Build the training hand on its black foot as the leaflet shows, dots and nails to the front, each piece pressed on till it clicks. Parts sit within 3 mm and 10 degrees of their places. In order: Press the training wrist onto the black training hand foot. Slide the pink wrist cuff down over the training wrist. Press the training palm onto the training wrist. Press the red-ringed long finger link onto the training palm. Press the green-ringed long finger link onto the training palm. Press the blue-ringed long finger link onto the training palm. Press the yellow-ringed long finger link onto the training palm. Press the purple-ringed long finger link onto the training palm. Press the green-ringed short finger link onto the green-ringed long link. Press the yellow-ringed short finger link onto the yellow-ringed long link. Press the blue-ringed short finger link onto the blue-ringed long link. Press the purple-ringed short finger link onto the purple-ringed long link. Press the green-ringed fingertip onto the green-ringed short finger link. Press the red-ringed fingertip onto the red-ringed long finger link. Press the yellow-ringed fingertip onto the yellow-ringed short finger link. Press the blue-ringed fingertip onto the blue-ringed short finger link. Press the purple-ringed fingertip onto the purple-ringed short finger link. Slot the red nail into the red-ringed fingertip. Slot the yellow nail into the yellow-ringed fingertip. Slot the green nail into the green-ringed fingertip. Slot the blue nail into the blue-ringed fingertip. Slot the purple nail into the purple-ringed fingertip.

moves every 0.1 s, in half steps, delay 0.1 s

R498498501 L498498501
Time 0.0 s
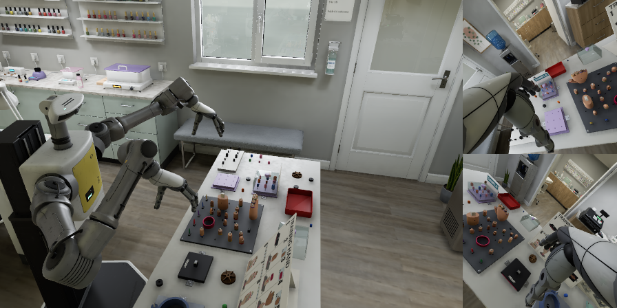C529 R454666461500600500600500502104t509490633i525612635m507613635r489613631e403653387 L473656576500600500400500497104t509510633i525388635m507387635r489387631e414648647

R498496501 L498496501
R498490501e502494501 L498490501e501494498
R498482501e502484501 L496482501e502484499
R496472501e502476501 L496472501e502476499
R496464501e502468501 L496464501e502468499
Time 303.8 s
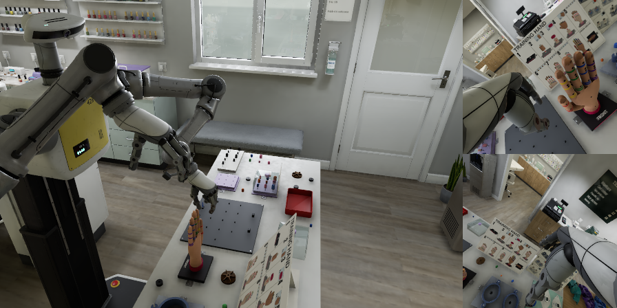C529 R460592400500600500597500476104t509490633i525612635m507613635r489613631e391579342 L475690486501600501407501538018t515474634i517427636m506453580r489457571e478604571

L457580586498486501500t501497500i500505500e465560557
L455580587499486502500t501497500e462556558
L456580584501488502500t500501500e459554556
L461574579500490500500t501493498i501508497m500500499r500500499e460548550
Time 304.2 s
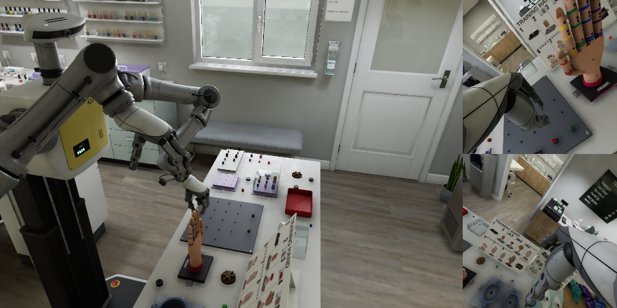C529 R460592400500600500597500476104t509490633i525612635m507613635r489613631e391579342 L465709505500600500404500528009t515468634i517433636m506453580r489457571e469620586

L468558560500492500500t500499500i500501500m500500501r500500501
L481534536500494500500t500499500i500502500m500500501
L490514515t500492498i501508498m500500498r500500499
Lt502481494i503519493m500500496r500500497
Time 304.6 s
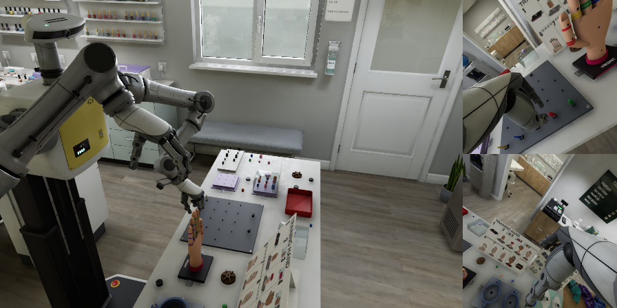C529 R460592401500600500597500476104t509490633i525612635m507613635r489613631e391579342 L461718514500600500403500524006t516466634i517436635m507453581r489457572e464625592

Lt500501501i499496501m500500501r501500500
Lm500500502r500500501
L499498502r500500502
L499498502
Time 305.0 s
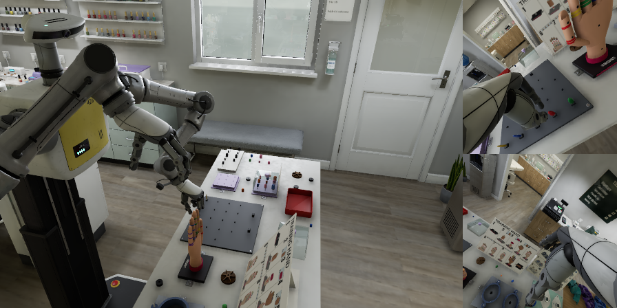C529 R460592400500600500597500476104t509490633i525612635m507613635r489613631e391579342 L461718514500600500403500524005t516465634i517435636m507453580r489457571e464626592

hold
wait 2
L499500498
L499506498
L499518496
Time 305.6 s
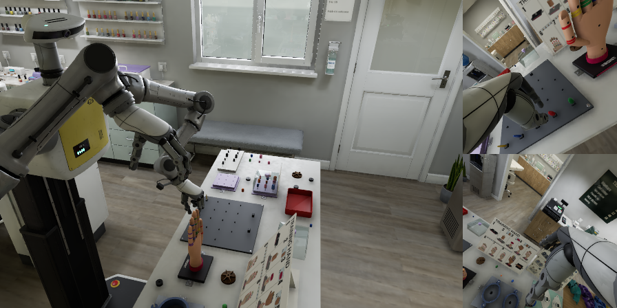C529 R460592400500600500597500476104t509490633i525612635m507613635r489613631e391579342 L461718514500600500403500524006t516466634i517434636m507453580r489457571e464626592

L498530494
L499534496e498520486
L498530499e499514490
L498518501e500508492
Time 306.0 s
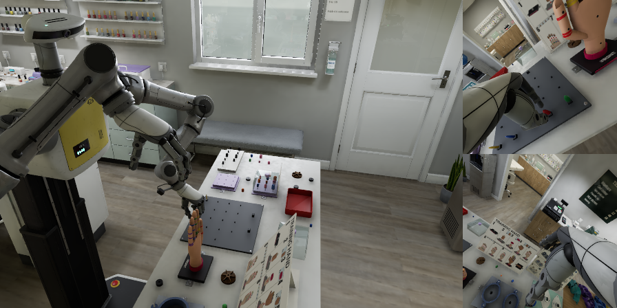C529 R460592400500600500597500476104t509490633i525612635m507613635r489613631e391579342 L461724513500600500403500524006t516466634i517434636m507453580r489457571e463629590

L498508501
hold
hold
Lt500497500i500502500
Lt501494500i501506500
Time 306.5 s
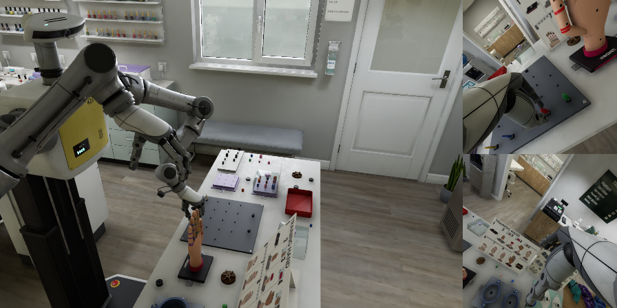C529 R460592400500600500597500476104t509490633i525612635m507613635r489613631e391579342 L461726513500600500403500524005t516465634i517435636m507453580r489457571e463631589

hold
Lt501495500i501506500
Lt501495500i501506500
Lt501495500
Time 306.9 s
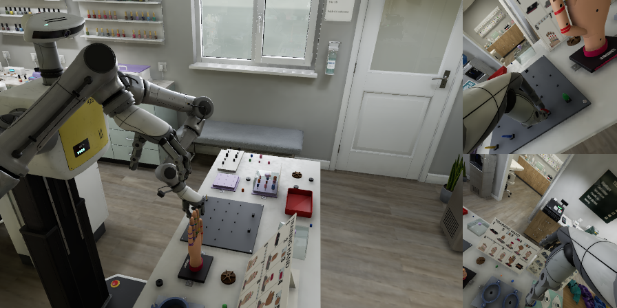C529 R460592400500600500597500476104t509490633i525612635m507613635r489613631e391579342 L461726513500600500403500524000t517459635i518441636m507453580r489457571e463631589

Lt501495500
L498498501t501491497i502511496m500500499r500500499
L498494501t502481491i504522490m500500496r500500497
L498490501t503473487i505530485
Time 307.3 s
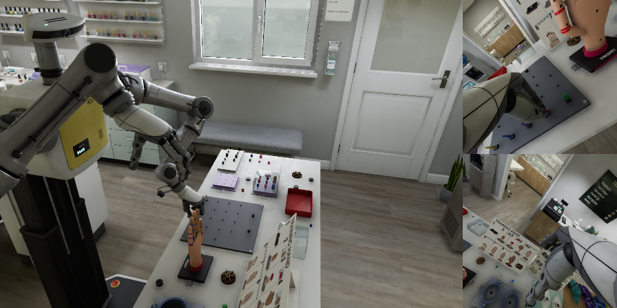C529 R460592400500600500597500476104t509490633i525612635m507613635r489613631e391579342 L461726513500600500403500524000t517457635i518443636m507453580r489457571e463631589

L499482502t503473487i505528486m500500497r500500497
L499474502t503472487m500500497r500500497
L498468501t503472487m500500497r500500497
L498472501t503473487m500500497r500500497
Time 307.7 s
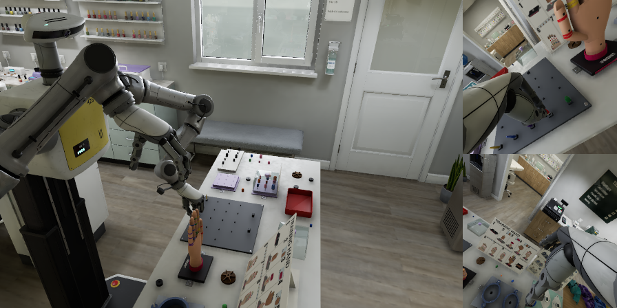C529 R460592401500600500597500476104t509490633i525612635m507613635r489613631e391579342 L461721513500600500403500524000t517457634i518444636m507453574r489456566e463628591

L499480502t503473487m500500497r500499497e506486500
Lt503473488m500500497r500499497e505490497
Lt503473488m500500497r500499497
Lt503473488m500500497
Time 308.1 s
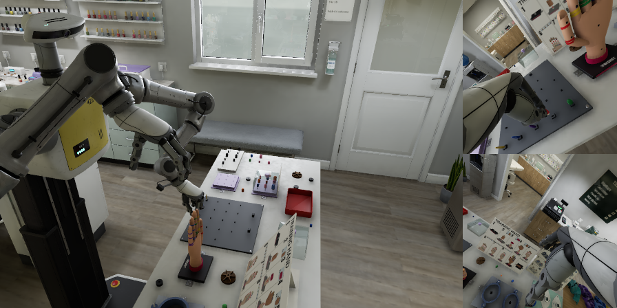C529 R460592400500600500597500476104t509490633i525612635m507613635r489613631e391579342 L461719513500600500403500524000t517456634i518444636m507453571r489455563e464626591

Lt503473488m500499497r500499498
L498498499t503473488
L499496496t503473488r500499499
L501494489500498500500t503473488r500499499
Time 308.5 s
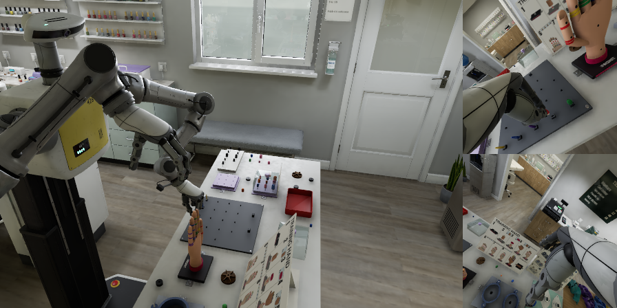C529 R460592401500600500597500476104t509490633i525612635m507613635r489613631e391579342 L461718512500600500403500524000t517456634i518444636m507452568r489454561e464626591

L506484469499498498500t503473488
L509474450t503473488e524500456
L512466435499498498500t503473488e529498445
L513462432499498498500t503473488e529494438
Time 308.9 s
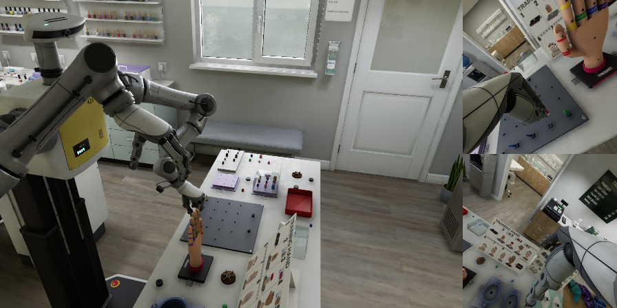C529 R460592401500600500597500476104t509490633i525612635m507613635r489613631e391579342 L463714503501600500403501522000t517456634i518444636m507452568r489454560e468627583

L513452432499498496500t503473488
L511446439t503473488
L509442448499498498500t503473488
L509442456501498498500t503473488e524474456
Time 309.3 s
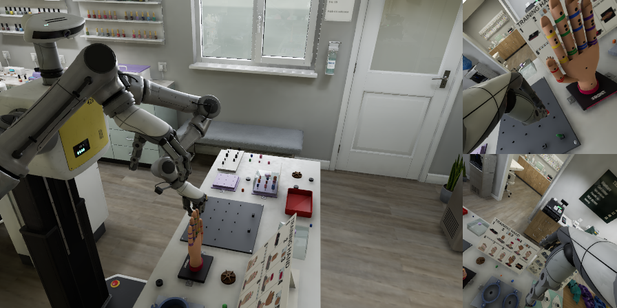C529 R460592400500600500597500476104t509490633i525612635m507613635r489613631e391579342 L466705491503600499402503521000t517456634i518444636m507452568r489454560e472625575

L508438461501498496500t503473488e522470459
L506434461t503473488e521466461
L506430461499498498500t503473488e519462464
L507428463499498498500t503473488e519458464
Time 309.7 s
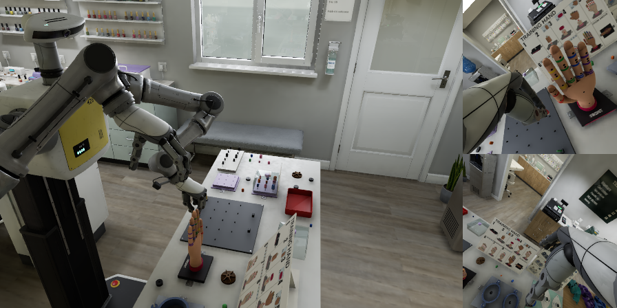C529 R460592400500600500597500476104t509490633i525612635m507613635r489613631e391579342 L468693483504600500402504520000t517456634i518444636m507452568r489454560e476620566

L507428463499498496500t503473488e517460462
L505432464t503473488e515462463
L504448470t503473488
L504470476499498498500t503473488
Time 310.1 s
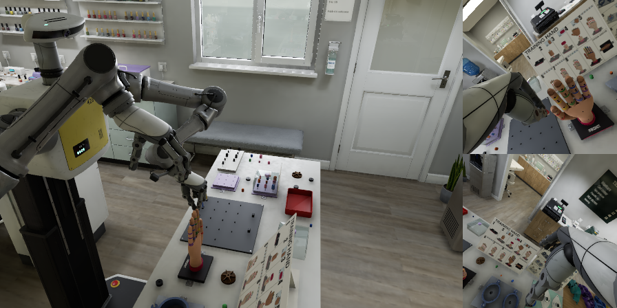C529 R460592400500600500597500476104t509490633i525612635m507613635r489613631e391579342 L470677474506600499402506519000t517456634i518444636m507452568r489454560e480610557

L503504487t503473488
L501530496t503473488
L499532502t503473488
L499516502t503473488
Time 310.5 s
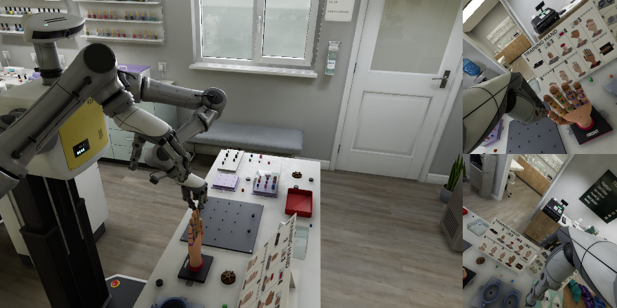C529 R460592400500600500597500476104t509490633i525612635m507613635r489613631e391579342 L470680472507600499402507518000t517456634i518444636m507452568r489454560e480612555

L499504502t503473488
Lt503473488
Lt503473487
Lt503473487
Lt503473488
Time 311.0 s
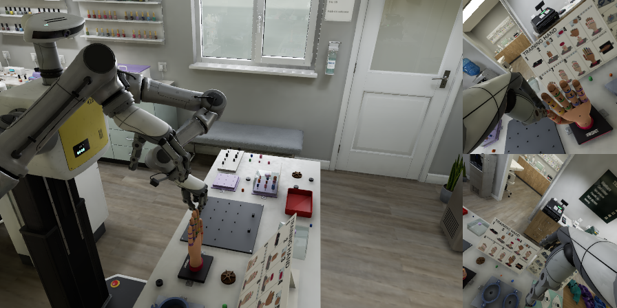C529 R460592400500600500597500476104t509490633i525612635m507613635r489613631e391579342 L470682472507600499402507518000t517456634i518444636m507452568r489454560e479614555

Lt503473488
Lt503474488
Lt503473488
Lt503473488
Lt503473488
Lt503473488
Lt503473488
L499500502t503473488
L499502504t503473488
L501508504499502498500t503473488
L501512504t503473488
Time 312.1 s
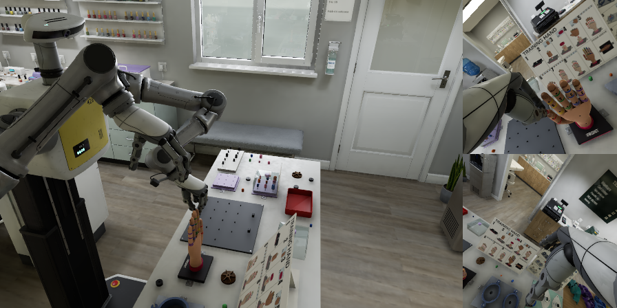C529 R460592400500600500597500476104t509490633i525612635m507613635r489613631e391579342 L471682472507600499402507519000t517456634i518444636m507452568r489454560e479615555

L501516504t503473488e498506501
L501516504t503473488e498506501
L499512502t503473488e500502500
L497508503t503473488
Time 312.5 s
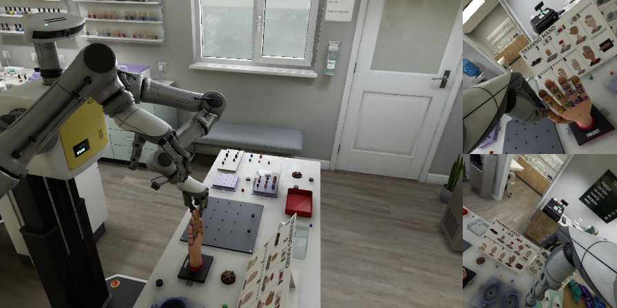C529 R460592400500600500597500476104t509490633i525612635m507613635r489613631e391579342 L471686472508600499402508519000t517456634i518444636m507452568r489454560e479616555

L499502502t503473488
Lt503473488
Lt503473488
Lt503473488
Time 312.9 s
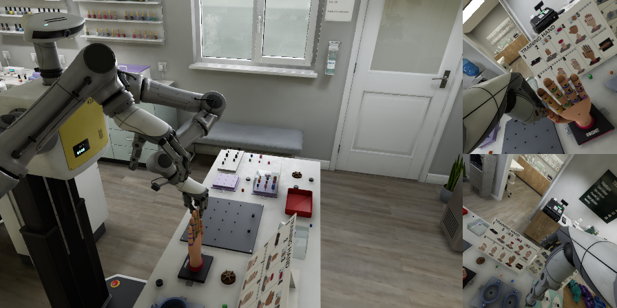C529 R460592400500600500597500476104t509490633i525612635m507613635r489613631e391579342 L471686472508600499402508519000t517456634i518444636m507452568r489454560e479616555

Lt503473488
L499502502t503473488
L499504502t503473488
L499510502t503473488
L499514502t503473488
